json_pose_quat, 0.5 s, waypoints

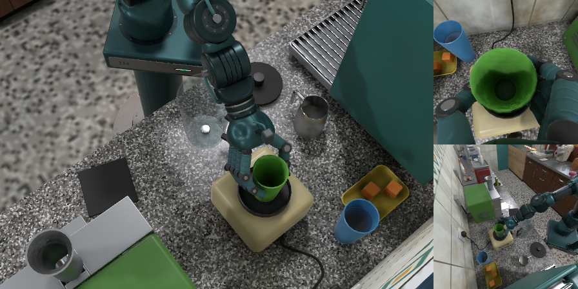R 584 373 184, 61 43 -66, 58 -82 0, 57, tips 0 -41 145, 35 32 147, 12 34 147, -12 34 147, -35 32 146. Camera 965 300 1134, -42 -4 -91, -12 99 2
{"arm": {"position": [0.584, 0.373, 0.184], "rotation": [0.122, -0.869, -0.276, -0.391], "gripper": 0.057, "thumb": [0.000, -0.041, 0.145], "index": [0.035, 0.032, 0.147], "middle": [0.012, 0.034, 0.147], "ring": [-0.012, 0.034, 0.147], "little": [-0.035, 0.032, 0.146]}}

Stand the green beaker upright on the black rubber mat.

{"arm": {"position": [0.584, 0.372, 0.198], "rotation": [0.119, -0.872, -0.268, -0.392], "gripper": 0.041, "thumb": [0.000, -0.032, 0.144], "index": [0.035, 0.029, 0.146], "middle": [0.012, 0.027, 0.146], "ring": [-0.012, 0.028, 0.146], "little": [-0.035, 0.029, 0.146]}}
